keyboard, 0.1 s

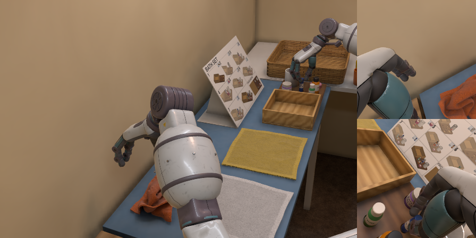R 525 802 1673, 0 100 0, -100 0 -8, 9, tips 22 43 153, 30 70 154, 5 74 154. L -149 659 893, 0 100 0, 92 0 -40, 119, tips 22 14 152, 30 -130 154, 6 -130 154. Camera 1693, -4 50 86, 100 8 0

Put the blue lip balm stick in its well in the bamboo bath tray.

R> f2 w1 x9
